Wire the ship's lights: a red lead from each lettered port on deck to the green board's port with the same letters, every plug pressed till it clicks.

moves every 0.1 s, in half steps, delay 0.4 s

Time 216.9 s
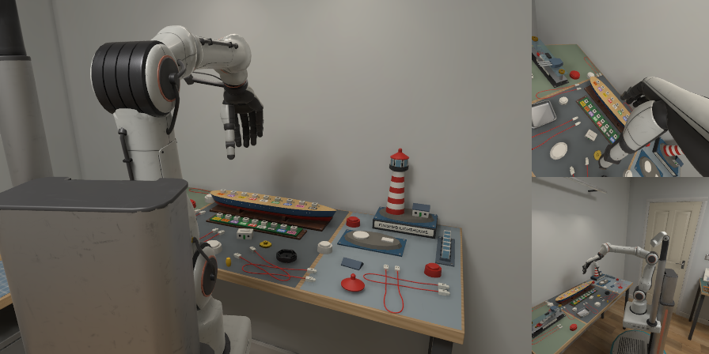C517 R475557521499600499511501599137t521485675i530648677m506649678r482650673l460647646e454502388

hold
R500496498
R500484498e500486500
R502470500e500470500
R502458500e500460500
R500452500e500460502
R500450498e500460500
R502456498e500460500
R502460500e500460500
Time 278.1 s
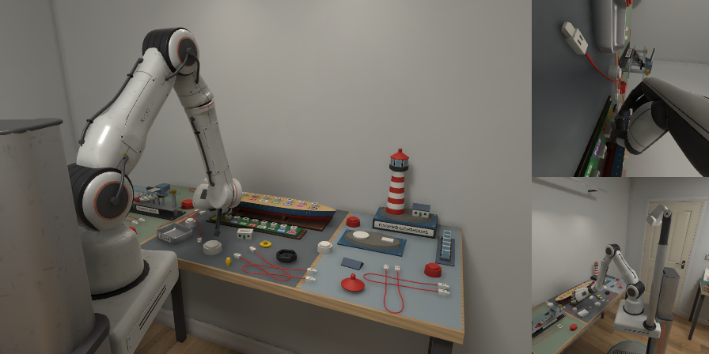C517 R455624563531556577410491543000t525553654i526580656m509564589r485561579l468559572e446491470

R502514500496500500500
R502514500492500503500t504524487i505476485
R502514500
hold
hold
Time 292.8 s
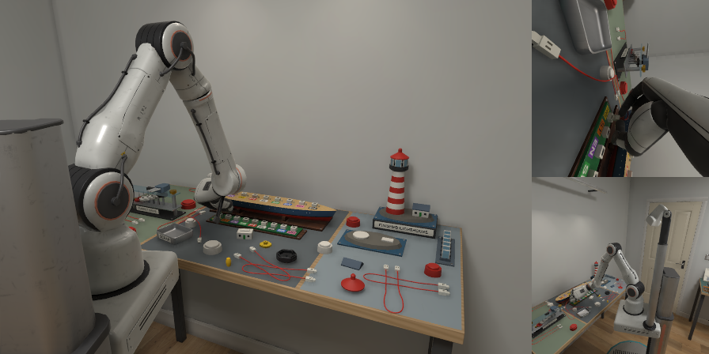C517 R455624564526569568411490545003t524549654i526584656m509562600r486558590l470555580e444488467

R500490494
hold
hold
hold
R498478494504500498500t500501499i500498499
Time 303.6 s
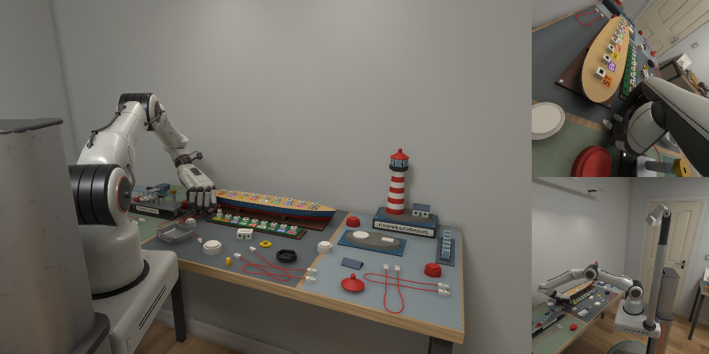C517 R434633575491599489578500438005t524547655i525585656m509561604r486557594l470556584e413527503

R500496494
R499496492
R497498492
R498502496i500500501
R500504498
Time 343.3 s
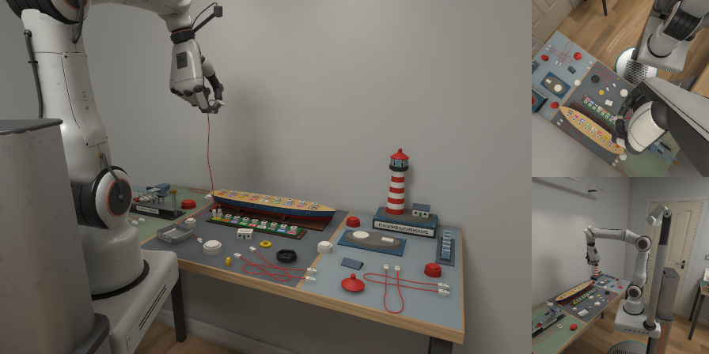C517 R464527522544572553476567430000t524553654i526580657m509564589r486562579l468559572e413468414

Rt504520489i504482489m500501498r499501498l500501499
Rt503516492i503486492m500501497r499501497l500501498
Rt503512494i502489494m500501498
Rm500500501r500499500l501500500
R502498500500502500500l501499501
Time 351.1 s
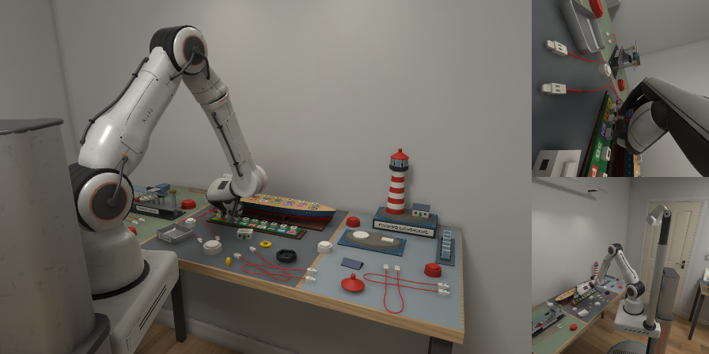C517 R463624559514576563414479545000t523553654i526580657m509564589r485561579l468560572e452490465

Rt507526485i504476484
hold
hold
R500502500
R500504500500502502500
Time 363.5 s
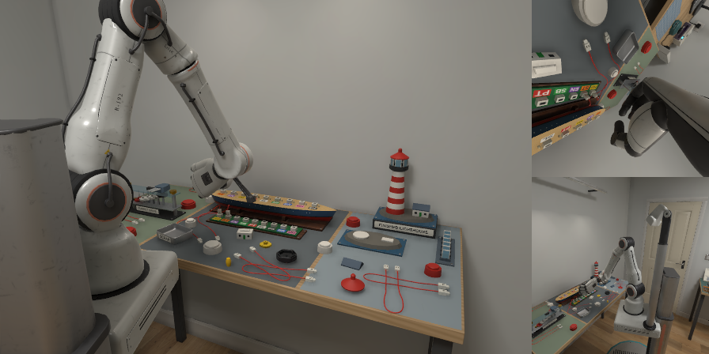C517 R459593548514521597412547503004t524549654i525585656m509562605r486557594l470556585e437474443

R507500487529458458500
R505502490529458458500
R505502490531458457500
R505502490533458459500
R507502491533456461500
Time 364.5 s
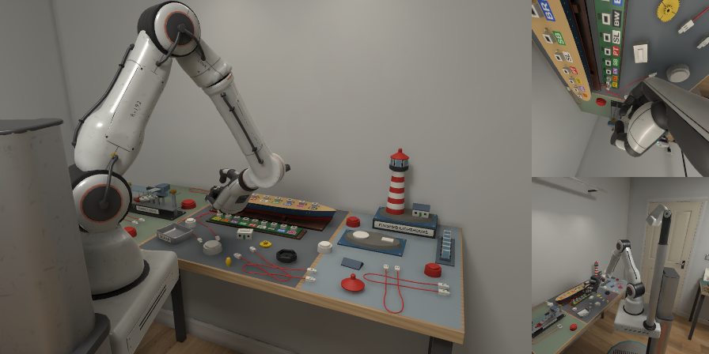C517 R458592540437488577483599501004t525548654i525585656m509562605r486557594l470556585e452482449

R504500496536454467500
R502500496536454467500
R500500498534452469500
R498500498534452469500
R500498498536450471500
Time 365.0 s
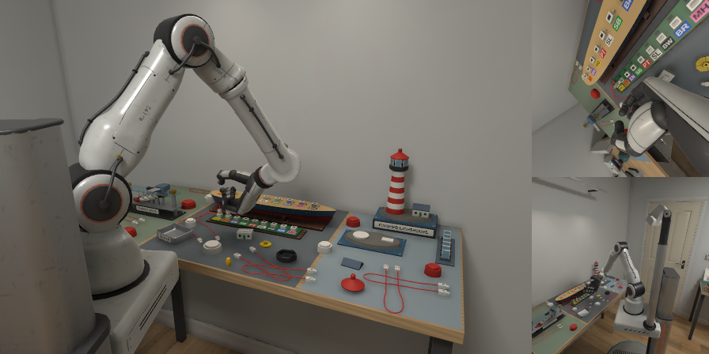C517 R458593537408497540511594532004t525548654i525585656m509562605r486557594l470556585e458487454

R498498496534450473500
R496500496532450473500
R496500496532448475500
R494500496532446477500
R494500496533444479500
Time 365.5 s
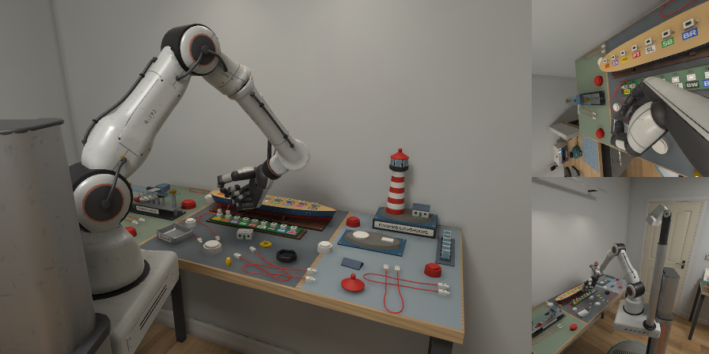C517 R458594534402521496513573567004t525548654i525585656m509562605r486557594l470556585e459491459

R494500494531444482500
R492502495531442482500
R491504493531442484500
R489504493529442488500
R489504493527440490500
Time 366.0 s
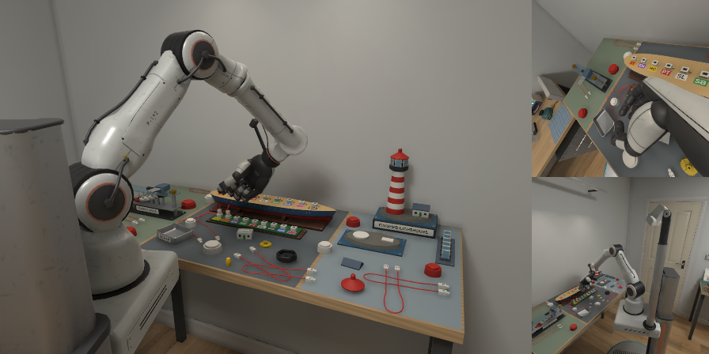C517 R458596531422549461487548587004t525548654i525585656m509562605r486557594l470556585e457493464

R491506491523438490500
R491508489522438494500
R489510487522436496500
R489512487520436500500
R489512487518436503500
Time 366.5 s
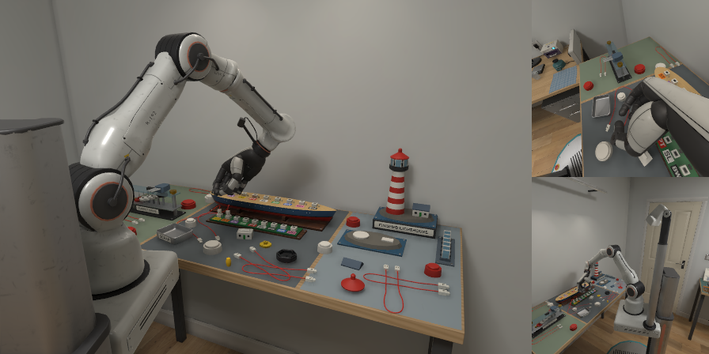C517 R458599529459572445444528578004t525548654i525585656m509562605r486557594l470556585e453493469

R491516485516436505500
R491518483515434507500
R493524483513434511500
R493528483509438513500
R495536482503444514500
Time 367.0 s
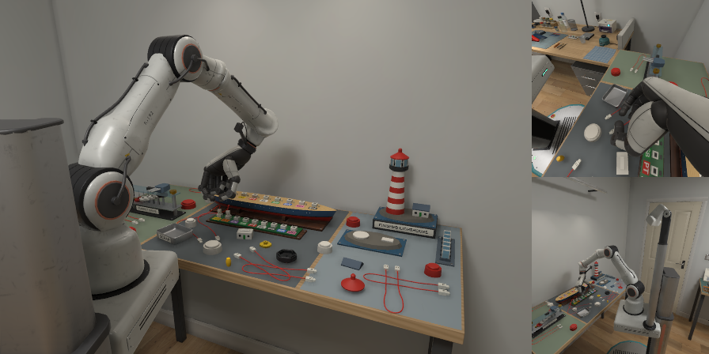C517 R457603526495585448409517537004t525548654i525585656m509562605r486557594l470556585e447494474

R497540484499454514500
R497544488497474510500
R499540492494492504500
R500524494
R500506496498500502500
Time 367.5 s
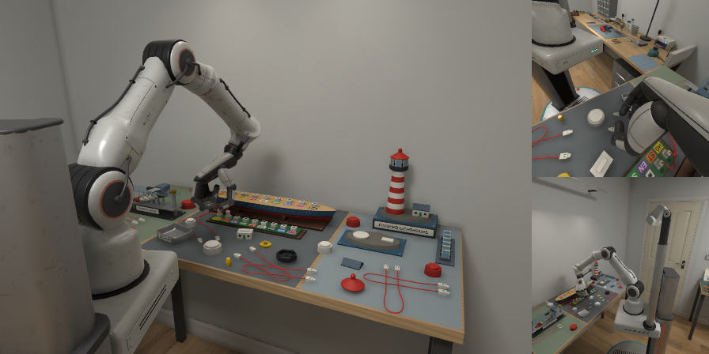C517 R457611522513592462402506480004t525548654i525585656m509562605r486557594l470556585e443497479

hold
hold
R496514506502500498500
R493530515
R493540513
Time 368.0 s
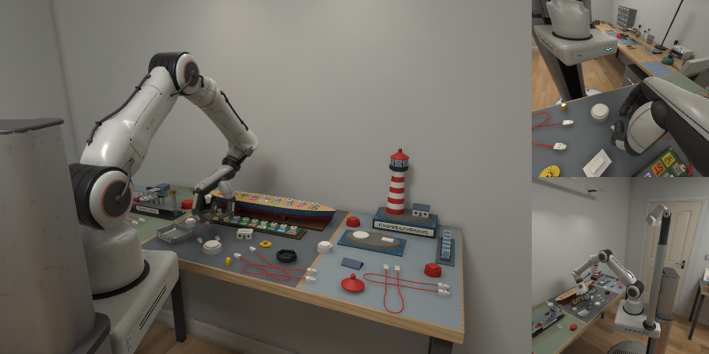C517 R456619521513591461405499468004t525548654i525585656m509562605r486557594l470556585e444503484

R498538506
R500522500500500500500
R500506498
R500498498
hold
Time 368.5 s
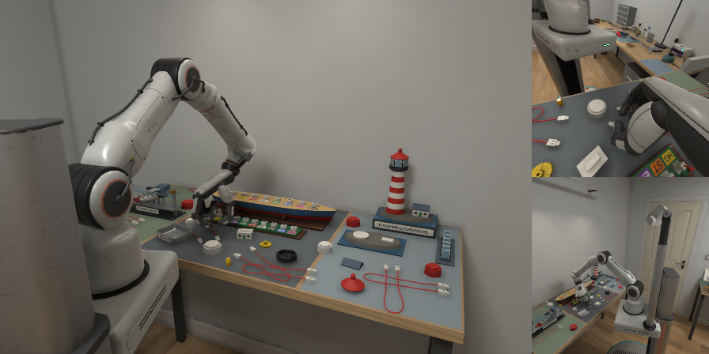C517 R455624523513591461405500468004t525548654i525585656m509562605r486557594l470556585e444506487

R500500498
R504510494
R505520488500500502500
R505522486
R505520490
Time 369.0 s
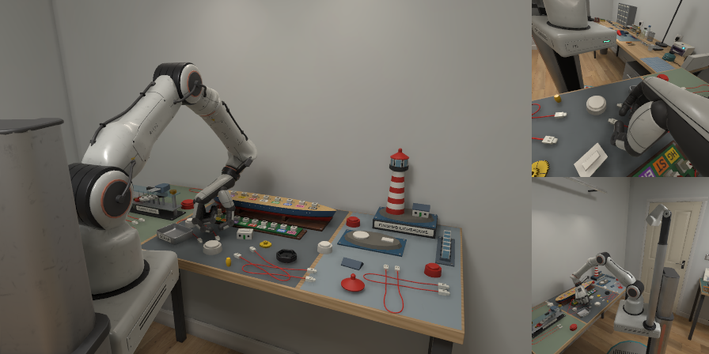C517 R455628523513591461405500468004t525548654i525585656m509562605r486557594l470556585e444508488

R504514494500500500500
R502508496
R500504496
hold
hold
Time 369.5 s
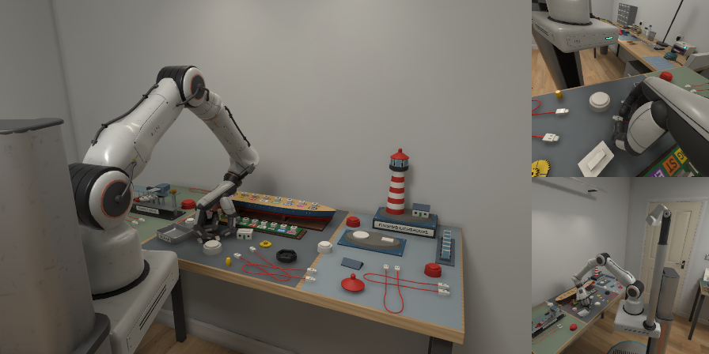C517 R457633521512591461405499468004t525548654i525585656m509562605r486557594l470556585e446510489

R500502496t499500502
hold
Ri500501501
R500502496
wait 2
Rt500504500i501495500
Ri500495500
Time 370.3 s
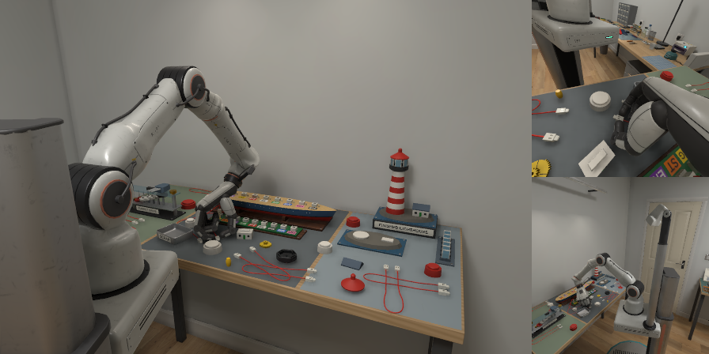C517 R457633521512591461405499468003t524549655i526585657m509562605r486557594l470556585e446511489

Rt500504500i500495500
Rt500499500i500499500
Rt500501499i501497498m500500498r500500498l500500498
Rt500504498i501496497m500499495r500500496l501500496
Ri501495497r500500496l501501496
Rt500505498m500500495r500500496l501501496
Rm500500495r500500496l501501496
Rm500500496r500500496
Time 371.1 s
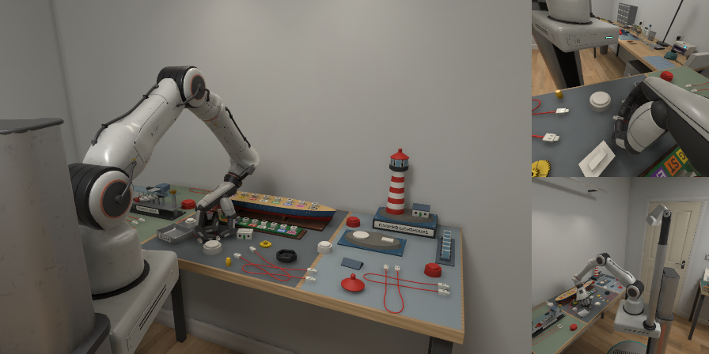C517 R457633521512591461405499468000t525551654i526581657m509561605r486557594l470556584e446511489

Rm500500496r500501496l500501497
R500496498m500500496r500501496l500501497
R500488498m500500496r499501496l500501497
R498474498t500504499i500496499m500501497r499501496l500501497
R498458498t500502500i500498500m500502498r499502498
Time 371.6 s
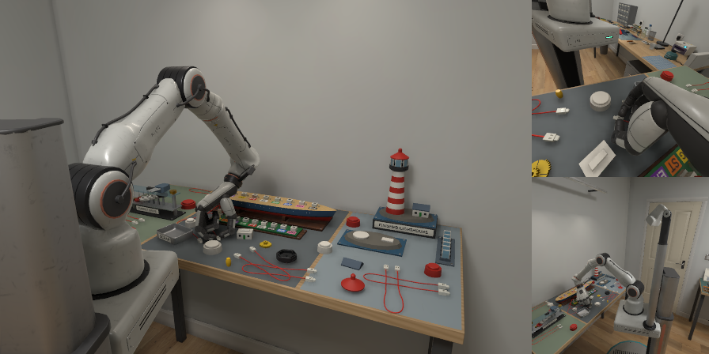C517 R457633521512591461405499468000t525552653i526580656m509561596r486557587l470557578e446511489

R500462498t500501500m500502500r500502500l500500501
R500482498t500502499m500501502r500501502
hold
R500500498
Rm500500501l501499501
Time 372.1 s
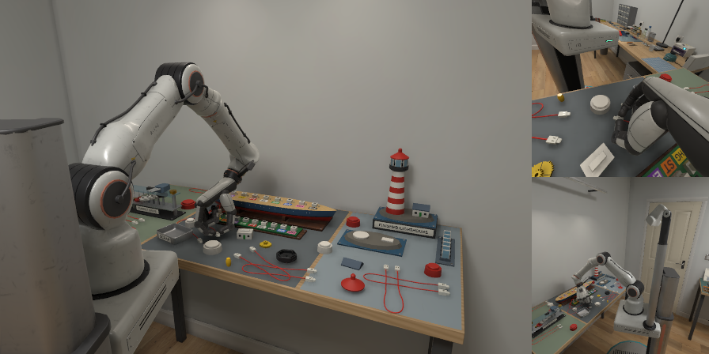C517 R457628521512591461405499468000t524552654i526580656m509562591r486559581l469559573e445508487

R500488500r500500501
R498468502504500498500m500500502
R497444512510504493500l501500501
R496426526515510491500
R494416547521522488500
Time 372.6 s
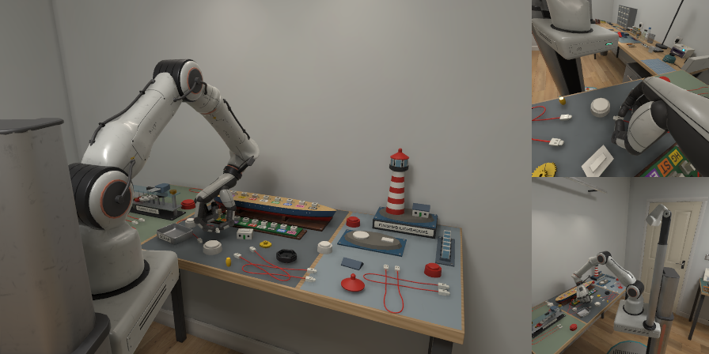C517 R457626521512591461405499468000t524552654i526581657m509563593r486559583l469558575e445507486

R493412569525538486500
R492420583523552488500t501502499
R493434591522560494500t501503499m500500499
R495448593520566498500i500497498m500500498r500501498l500501499
R497462591516566503500t501504499i501496498m500500497r499501497l500501498
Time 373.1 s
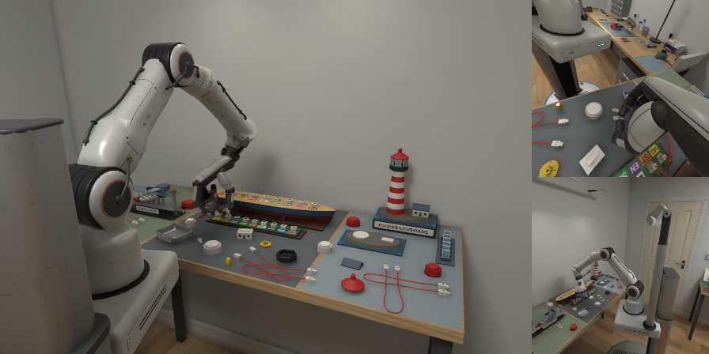C517 R456611528516594470403509477000t524552654i526581657m509563595r486559584l470558576e441496478

R499474590513566509500t501504498m500501497r499501497l500501497
R499486592511568515500t501505498i501495498m500501497r500501497
R499500588507566517500r500501498
R499510586504566522500t500505498i500494498
R499526586500562524500m500500499l500500499
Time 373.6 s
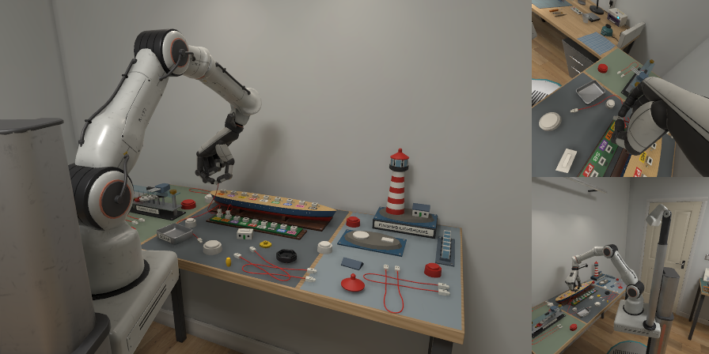C517 R454594553508597478407515533000t525552654i526580656m509563593r486560582l469559575e441491473

R501544588496562528500
R498562580496554526500
R499572560495536518500
R497566538497520512500
R500556520
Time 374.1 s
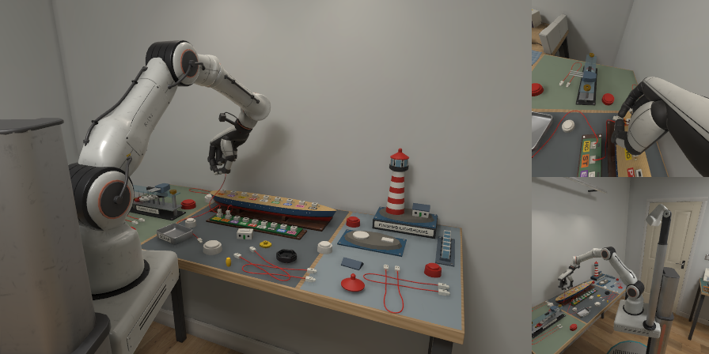C517 R453595578478596482443502582000t525552654i526580657m509564589r486561580l469559573e445498479

R500538506
R500518500502502500500
Ri501495497
Rt501503499i501497498m500500501l501500501
Rt501502499m500499503r500499502l501500502
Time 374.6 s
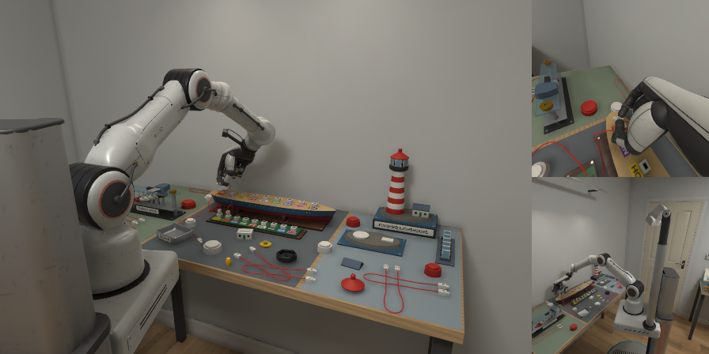C517 R451611593458590485469501595000t524552654i526580657m509564589r486561580l468559572e450513488

R498502498m500499504r500499503l501499503
R496506498i500498499m500499504r500499503l501499503
R496510498500498498500t500503499
R498512498
R500512498500500500500
